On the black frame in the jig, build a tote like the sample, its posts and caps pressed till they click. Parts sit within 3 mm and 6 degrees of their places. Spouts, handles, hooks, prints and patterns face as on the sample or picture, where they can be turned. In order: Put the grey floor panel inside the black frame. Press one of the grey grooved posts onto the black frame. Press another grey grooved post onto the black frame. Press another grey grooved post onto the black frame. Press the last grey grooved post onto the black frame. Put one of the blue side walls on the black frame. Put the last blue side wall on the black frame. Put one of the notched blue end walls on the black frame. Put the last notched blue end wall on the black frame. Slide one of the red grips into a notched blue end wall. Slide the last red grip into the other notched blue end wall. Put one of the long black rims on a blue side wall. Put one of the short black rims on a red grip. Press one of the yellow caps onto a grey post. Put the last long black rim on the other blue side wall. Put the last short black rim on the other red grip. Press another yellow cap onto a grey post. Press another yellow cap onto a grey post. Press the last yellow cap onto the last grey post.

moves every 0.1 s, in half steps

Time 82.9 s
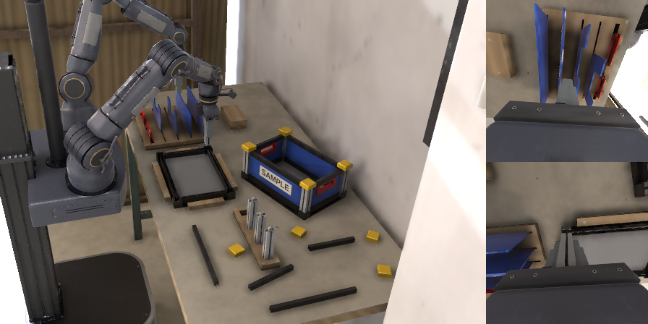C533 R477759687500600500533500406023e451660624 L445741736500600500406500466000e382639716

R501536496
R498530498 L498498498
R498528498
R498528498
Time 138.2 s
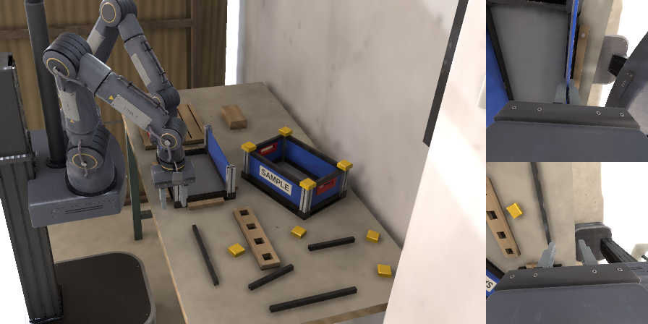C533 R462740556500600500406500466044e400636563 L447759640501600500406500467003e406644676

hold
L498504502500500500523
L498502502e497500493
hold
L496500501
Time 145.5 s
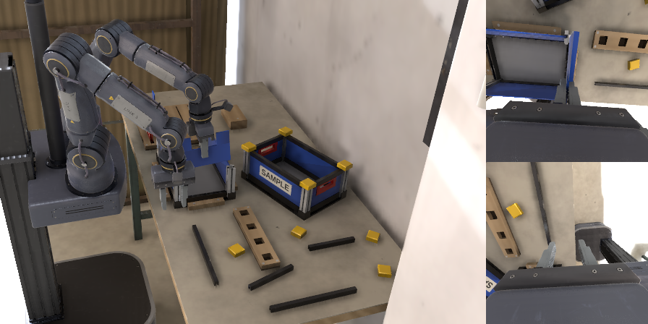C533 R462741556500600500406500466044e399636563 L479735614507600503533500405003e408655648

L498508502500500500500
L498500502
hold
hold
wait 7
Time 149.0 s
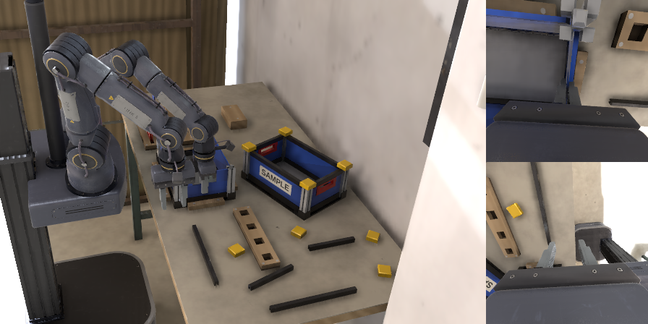C533 R462740556500600500406500466044e399636563 L479769614500600500533500406003e419669644

hold
L498502502500500500523
L498500502
hold
L498498502
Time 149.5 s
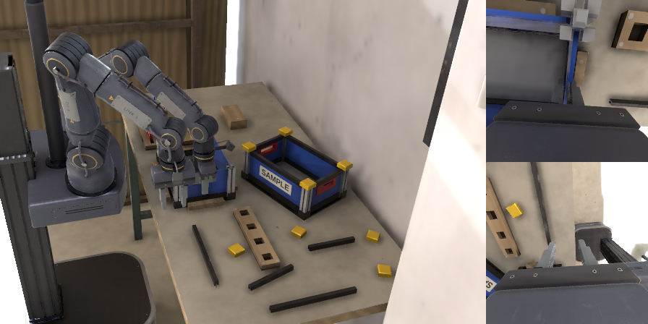C533 R462741556500600500406500466044e399636563 L479769614500600500533500406011e419669644

L498494500
L498490500
L498478502
L498464502
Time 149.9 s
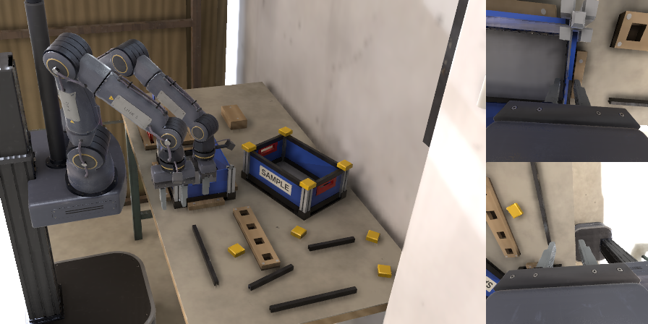C533 R462741556500600500406500466044e399636563 L479768614500600500533500406026e419668645

L495452505500498500500
L491444515500496500500
L479450543500486500500
L467458571500474500500
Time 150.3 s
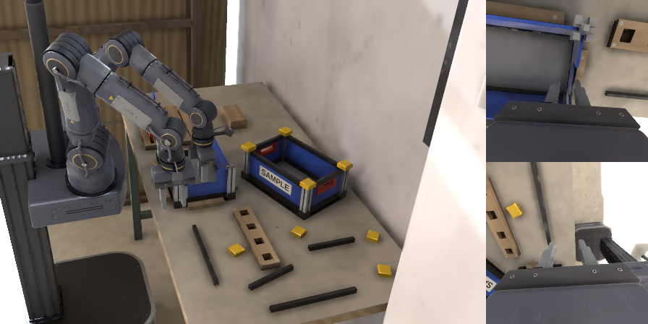C533 R462741556500600500406500466044e399636563 L477757618500600500538500407026e415661649

L458468589500466500500e458442536
L454476597500464500500e456446538
L454482599500464500500
L454486597500466500500
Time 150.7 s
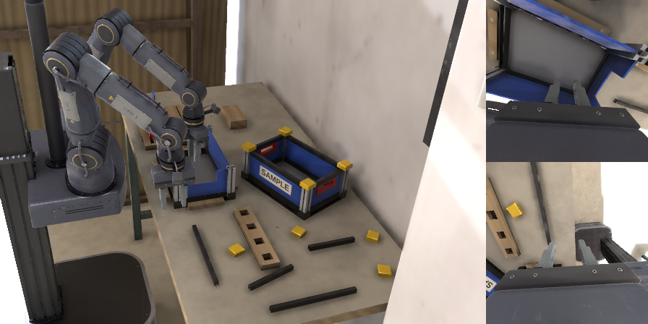C533 R462741556500600500406500466044e399636563 L469751636500600500558500419026e405648658

L454486599502466500500
L454486599502464500500
L453488601500464500500
L454488599500464500500
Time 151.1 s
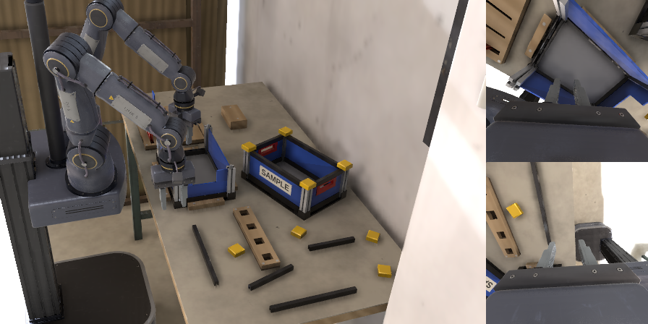C533 R462741556500600500406500466044e400636563 L458748660501600500580499440026e397641668

L454488599500464500500
L454488597502466500500
L454488599502464500500
L454488599500464502500
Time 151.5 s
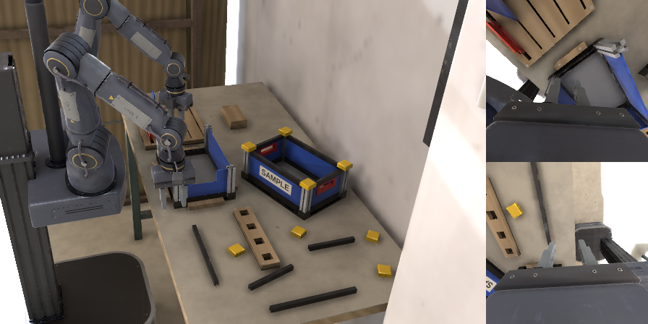C533 R462741556500600500406500466044e400636563 L448746682501600500593499464026e389636678

L454488599500466502500e468488536
L454488599502464500500
L454488597502464500500
L454488599500464500500
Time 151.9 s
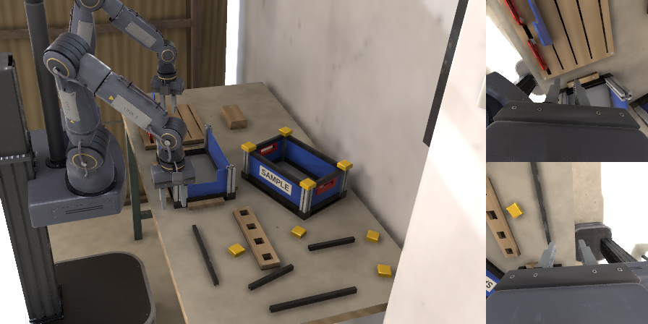C533 R462740556500600500406500466044e400636563 L438744703500600500600500491026e381633687

L454492599500466500500
L454496599502466500500
L455510595502466500500
L457528591502466500500
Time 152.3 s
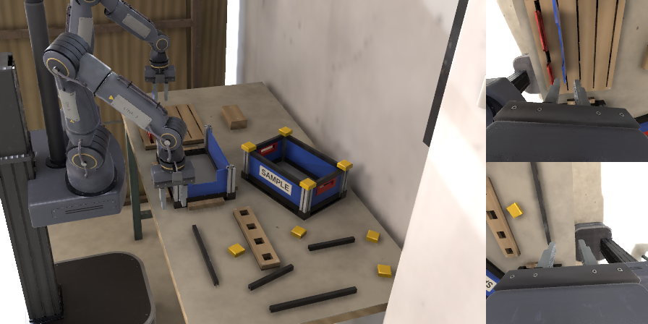C533 R462740556500600500406500466044e400636563 L429743722500600500599500514026e377633696

L464556576502472500500
L477576553500482500500
L486586530500490500500
L494584511
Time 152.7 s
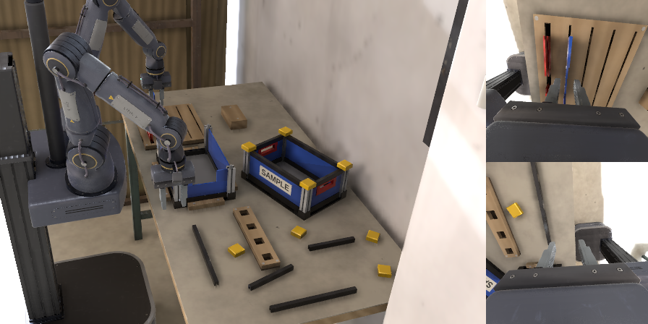C533 R462740556500600500406500466044e399636563 L423759737500600500594500533026e391638703

L498560502
L498538500
L498516498
hold
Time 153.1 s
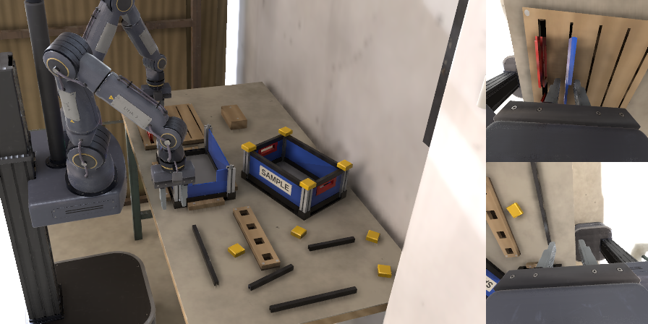C533 R462740556500600500406500466044e399636563 L422769738500600500594500533026e399642707

hold
hold
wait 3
L498498502500498500474
hold
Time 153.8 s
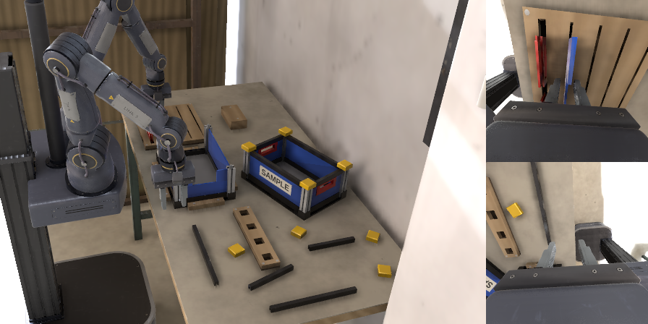C533 R462740556500600500406500466044e400636563 L423769738500600500594500534026e399642707

L498500500500500500500
hold
hold
hold
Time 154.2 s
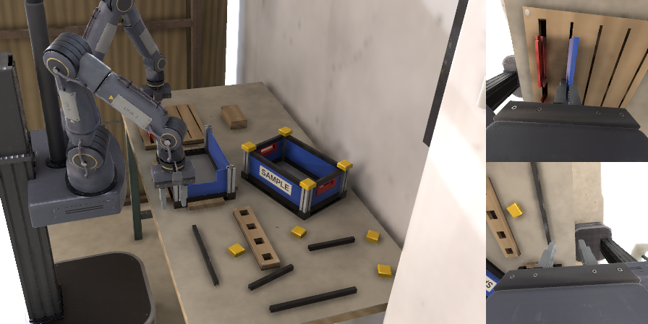C533 R462740556500600500406500466044e400636563 L422769738500600500594500533003e399642707

L498490500
L498474500
L504458493500506498500
L511446478502516498500
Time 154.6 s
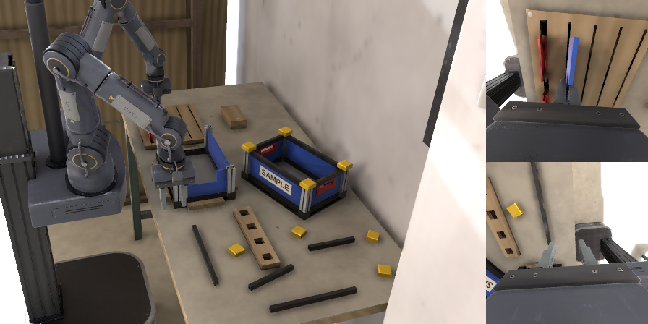C533 R462740556500600500406500466044e399636563 L423762736501600500595499530003e395640704

L517446465502526500500
L523452456502534500500
L528460453500538500500
L526464452500538500500
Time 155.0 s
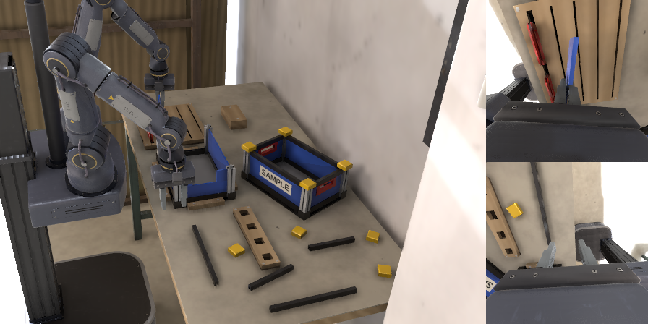C533 R462740556500600500406500466044e400636563 L429752727501600501600499504003e386635698

L526466452502538498500
L526470452502536498500
L528470451500538498500
L526470452500538500500
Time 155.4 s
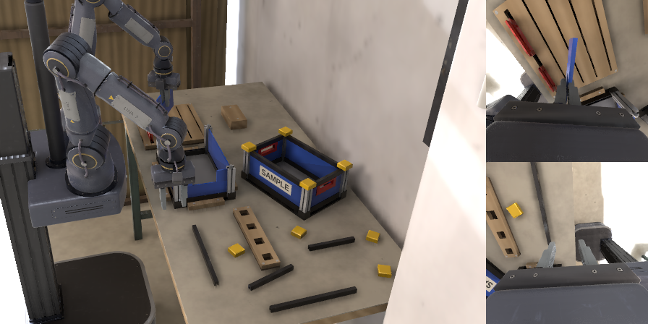C533 R462740556500600500406500466044e400636563 L435745716502600502597498475003e380634695

L526470452502538500500
L526472452502536498500
L526472450500538498500
L526474450500538498500
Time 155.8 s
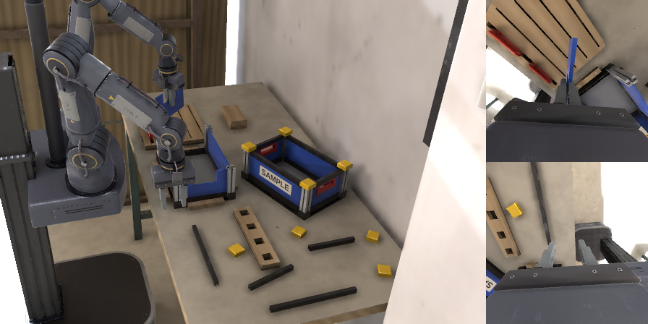C533 R462740556500600500406500466044e400636563 L441740706503600503588499452003e378633694

L528474453500536498500
L526476452502538500500
L526476452502538500500
L526478450500538498500e510500482
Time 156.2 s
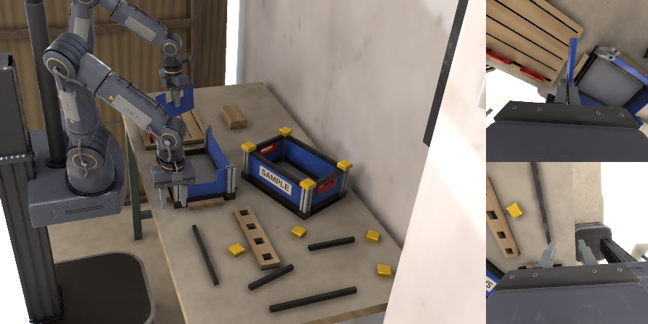C533 R462740556500600500406500466044e400636563 L448734694505600503568499426003e379633691

L526482452500538498500e512500482
L526484452502538498500
L526492452502536498500
L526502452500536498500
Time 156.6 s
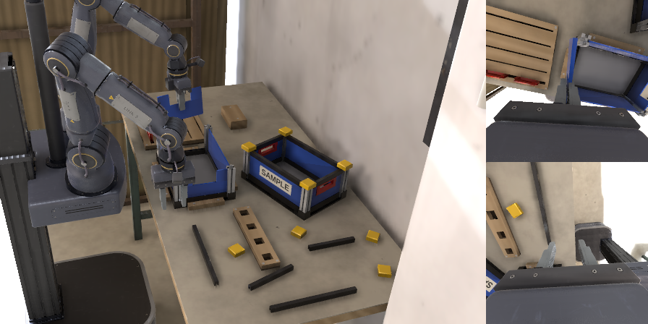C533 R462740556500600500406500466044e400636563 L453732685506600503547500412003e382633687

L520512463500528500500
L510522482500516500500
L501520494
L498510500
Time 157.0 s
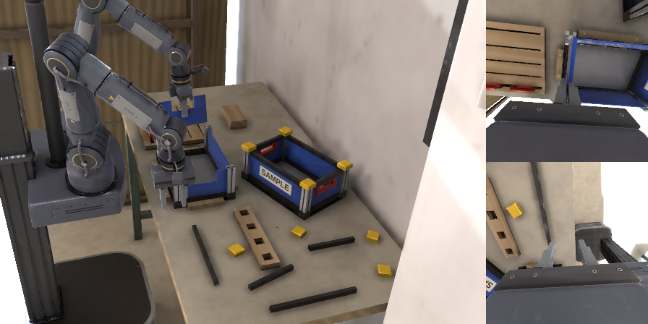C533 R462741556500600500406500466044e400636563 L456736680507600502534500406003e387635685

hold
L498498500500502500500
hold
hold
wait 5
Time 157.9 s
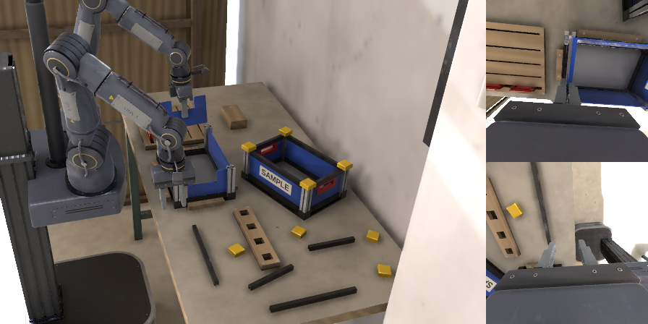C533 R462740556500600500406500466044e400636563 L457736679507600502533500406003e387635685

L498492502
L498490502
L498500502
L498514502
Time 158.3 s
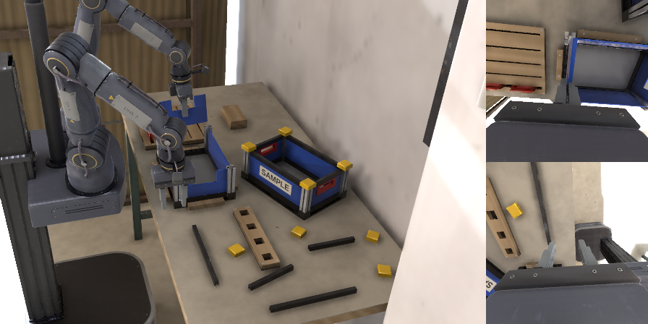C533 R462740556500600500406500466044e400636563 L457735680507600502533500406003e387635685

L498520502
L498518502
L494514501
L490512498
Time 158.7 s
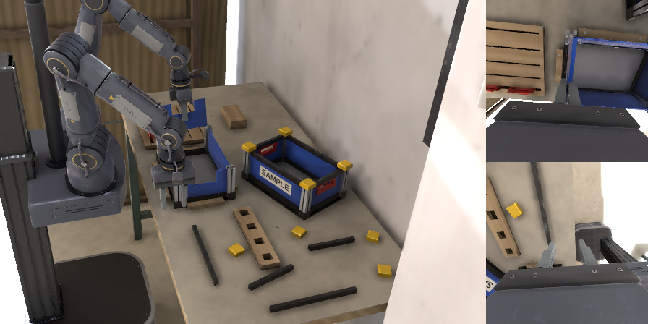C533 R462740556500600500406500466044e400636563 L456740679507600502533500406003e389635685

L494512499
L498512502500500502500
L502512502496500507500
L504510503496500509500
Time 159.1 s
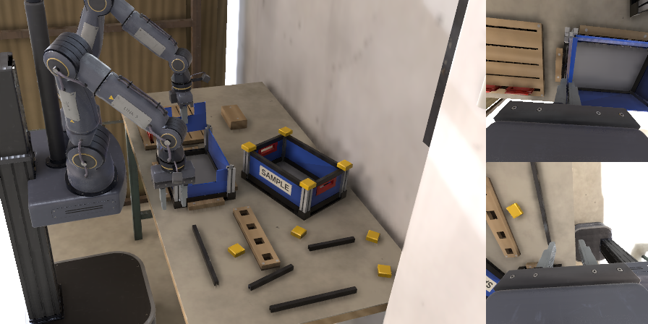C533 R462740556500600500406500466044e400636563 L456743680503600501533500406003e392636684

L500506502
hold
L498498500500500500500
hold
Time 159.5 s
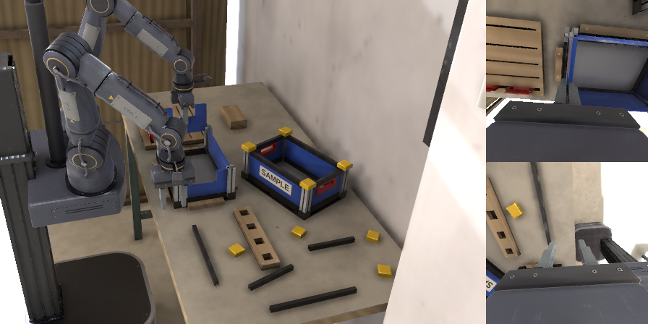C533 R462740556500600500406500466044e400636563 L457743679501600501533500406003e394637684

L498500502
L496502501
L498518502500500502500
L498540502
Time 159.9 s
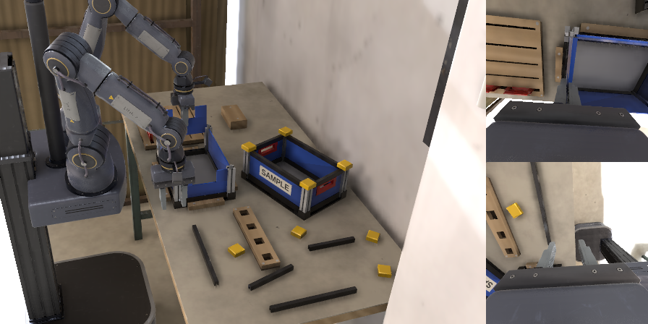C533 R462740556500600500406500466044e400636563 L457746680500600501533500406003e395638684

L500560502500500502500
L498568502
L498568502
L498564500
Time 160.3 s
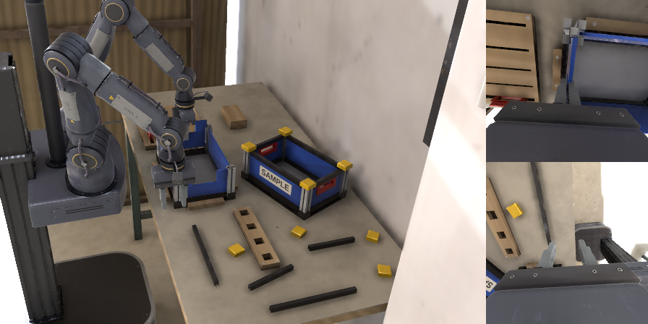C533 R462741556500600500406500466044e400636563 L457759680499600500533501406003e405642682

L498550500
L498536502
L498520502
hold
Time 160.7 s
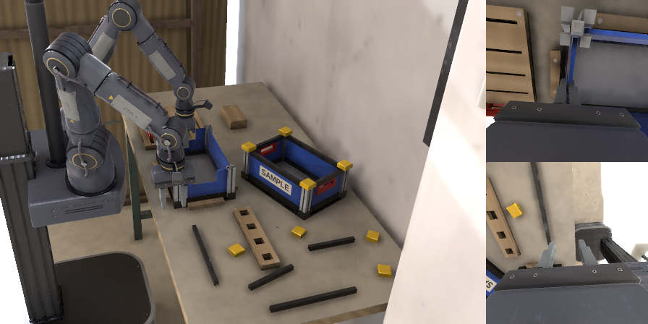C533 R462740556500600500406500466044e400636563 L457767680500600500533501406003e410646681

hold
L498502502500500500523
hold
L498500502
L498498500
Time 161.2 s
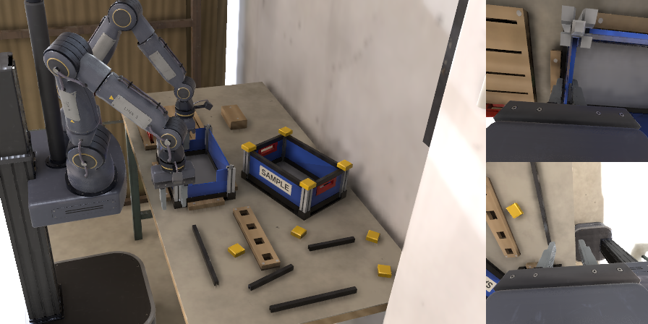C533 R462741556500600500406500466044e400636563 L457768680499600500533501406024e410646681

L498494500
L498492500
L498480502
L496466501498498500500
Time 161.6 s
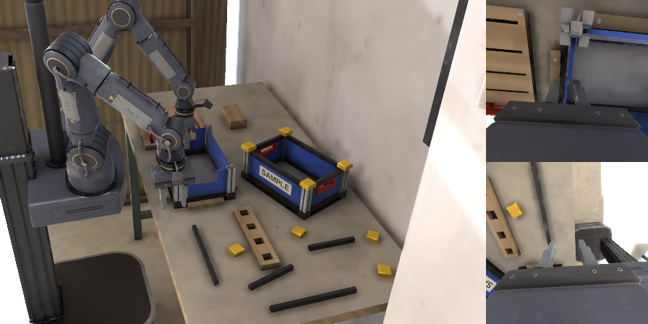C533 R462740556500600500406500466044e400636563 L457766680500600500533501406026e409645681

L491456506498494500500
L485456511500486500500
L478468518502476500500
L471484523500468500500e473486495
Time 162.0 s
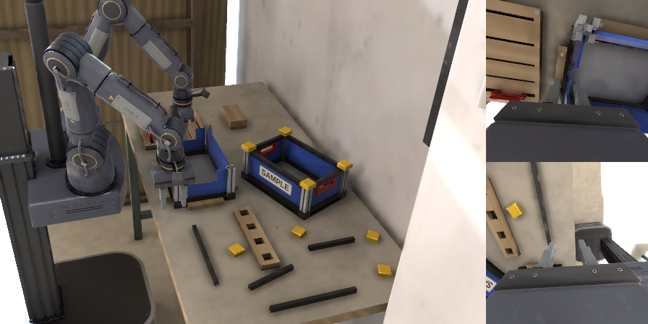C533 R462740556500600500406500466044e400636563 L454757682500600500543500410026e402641682

L468494526500464500500
L466496526500462500500
L466498526500464500500
L468500526500464500500
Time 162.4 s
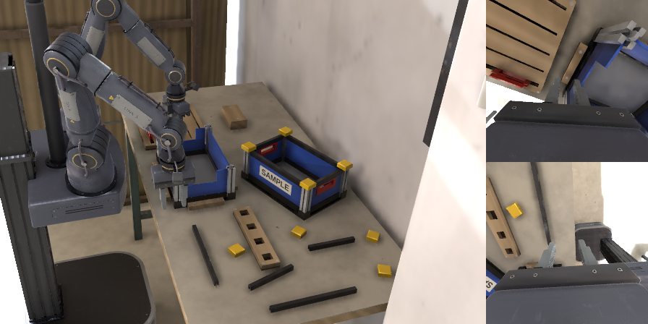C533 R462740556500600500406500466044e400636563 L448756686500600500564500423026e397638682

L468502526500462500500
L466502526500464498500
L466502528500464500500
L468502526500464500500
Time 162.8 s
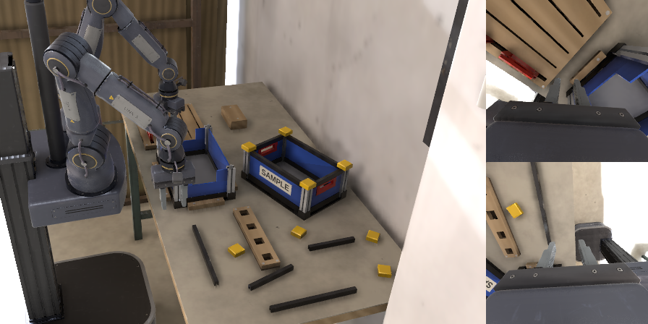C533 R462740556500600500406500466044e400636563 L440757693500600500585500447026e393637683

L468504526502464500500
L466504526502464500500
L467504524500464500500
L466504526500464500500
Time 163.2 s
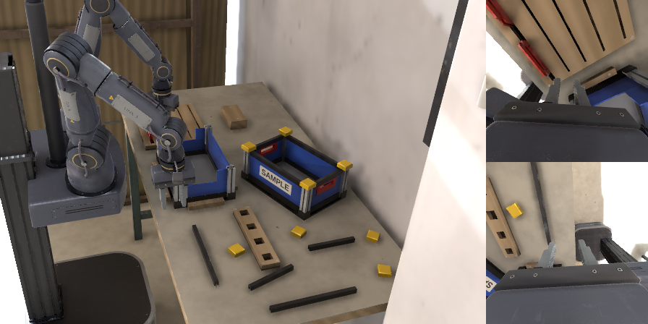C533 R462740556500600500406500466044e400636563 L435758698500600500595500469026e391636683

L468504526500464500500
L468504526500464500500
L468504526500464500500
L466506526500464500500
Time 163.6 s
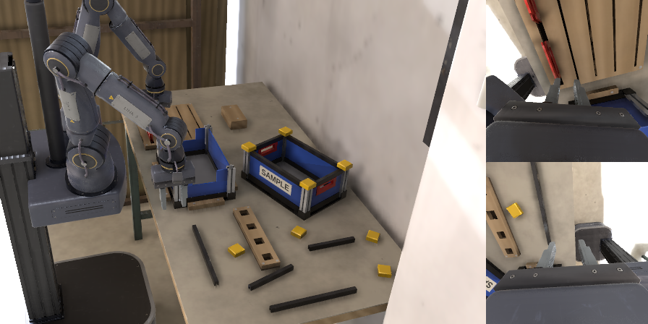C533 R462740556500600500406500466044e400636563 L427759704500600500600500500026e389635684

L466508526500464500500
L468512526500464500500
L471522523502468500500
L476530518502474500500
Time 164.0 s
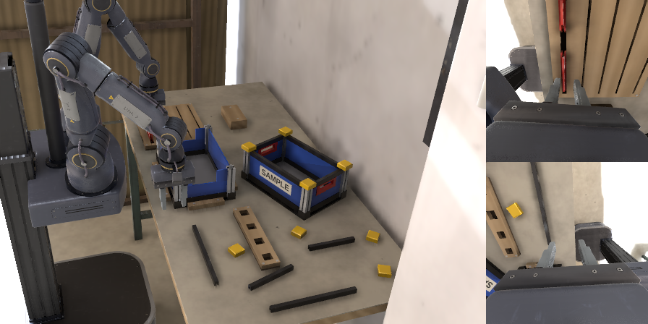C533 R462740556500600500406500466044e400636563 L420762709500600500596500527026e390636686

L485532511500484500500
L495528505
L498516502
hold
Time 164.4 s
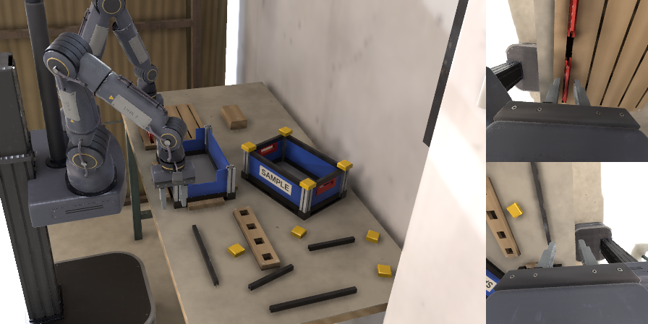C533 R462740556500600500406500466044e400636563 L419768711500600500594500534026e396638689

hold
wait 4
L498500500500500500474
hold
hold
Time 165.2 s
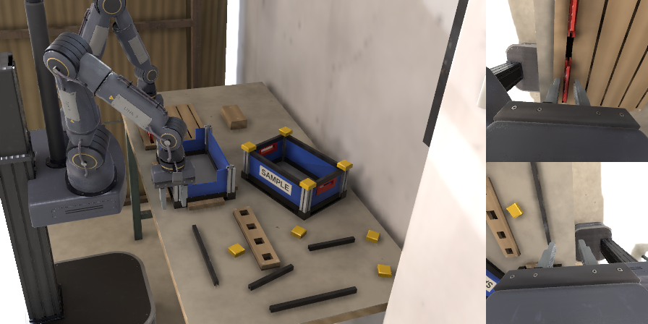C533 R462740556500600500406500466044e400636563 L419768711500600500594500534026e396638689

hold
hold
hold
L498490500
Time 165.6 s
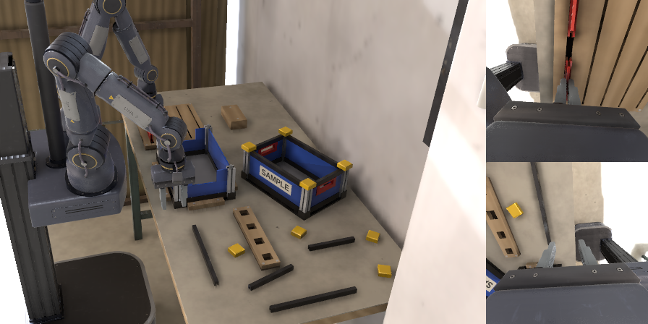C533 R462740556500600500406500466044e400636563 L419768711500600500594500534003e396638689

L498472500
L500446498
L503418495500504498500
L509400484502510498500
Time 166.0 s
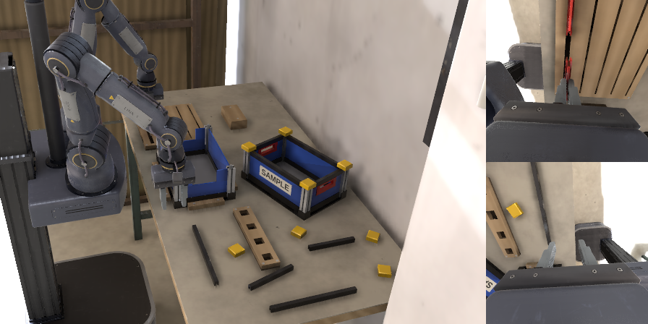C533 R462741556499600500406500466044e400636563 L419757710501600500595499532003e383634684

L516400469502514500500
L528410453502522500500
L537422438502530500500
L544436425504534499500
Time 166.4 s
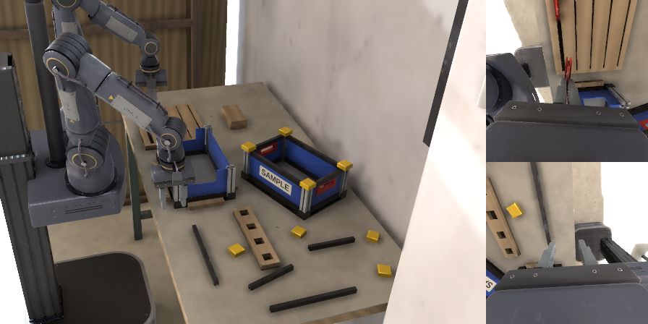C533 R462740556500600500406500466044e400636563 L426736698501600502599499513003e366631678

L549452420504536499500
L549468420502538498500
L549478420500538498500
L549486420502538498500e524508462
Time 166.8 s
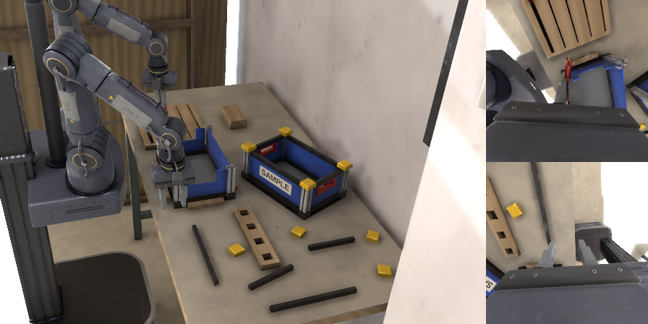C533 R462740556500600500406500466044e400636563 L438729681503600504599498485003e367632672

L549492418502540498500e531512457
L549496418502538498500e533512460
L551500420503538496500e534514462
L549504420503538496500e536516462
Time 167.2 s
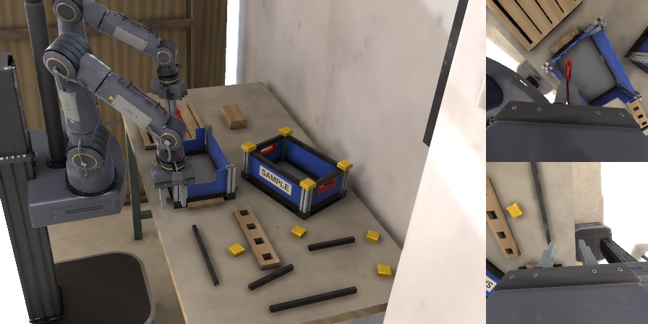C533 R462740556500600500406500466044e400636563 L447729665505600506592498460003e374635662

L549506420500538498500e538518463
L546508422500536498500
L549510420503538496500
L548512422503538496500
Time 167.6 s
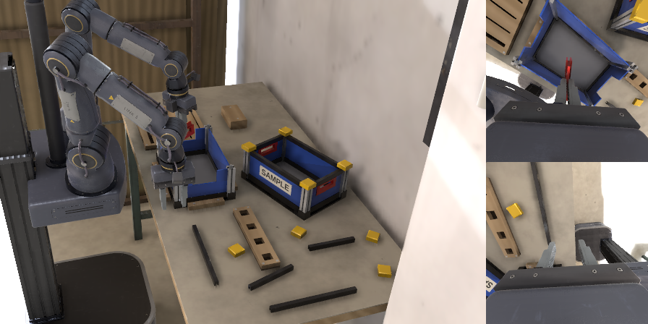C533 R462741556500600500406500466044e400636563 L459730647508599506576498436003e383640654

L549514420502538498500
L549514420502538498500
L546512422503536496500
L546512422501536496500
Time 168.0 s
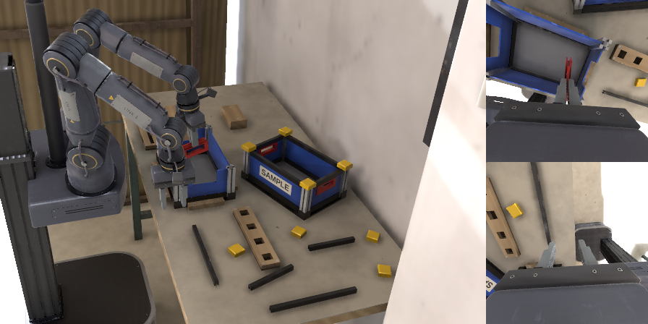C533 R462741556500600500406500466044e400636563 L470734629511599506555499416003e393648646

L544512425500536498500
L536510440502530498500
L527506458502520498500
L513502478500512498500
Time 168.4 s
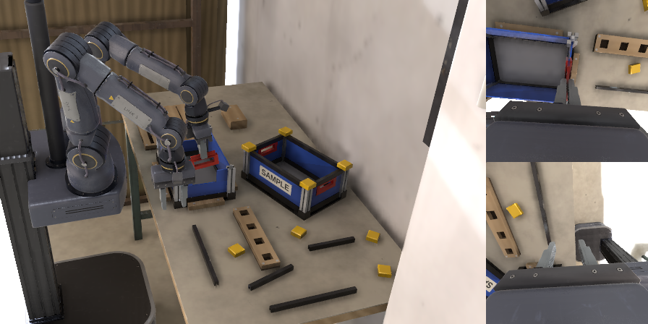C533 R462741556500600500406500466044e399636563 L479736614513599505534500406003e402655641

L502500492
hold
hold
hold
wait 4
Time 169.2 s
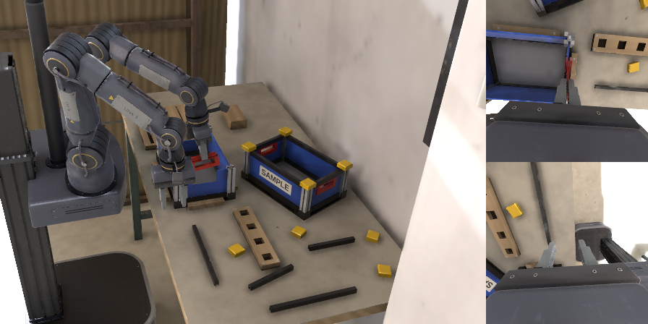C533 R462741556500600500406500466044e400636563 L479737614513599505533500406003e402656641

L500510502
L499522504
L499524504
L498520502e500508490
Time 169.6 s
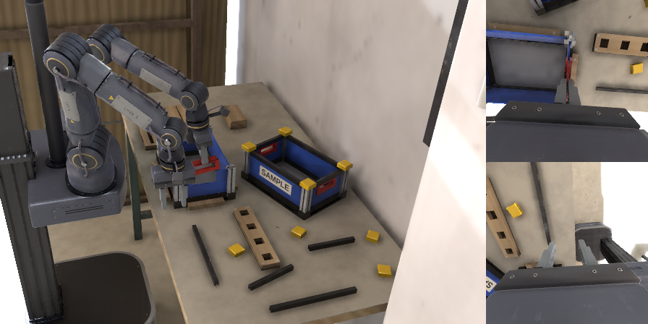C533 R462741556500600500406500466044e400636563 L479741614513599505533500406003e403657641

L494516501
L492510500
L496510499497500505500
L500512500496500511500
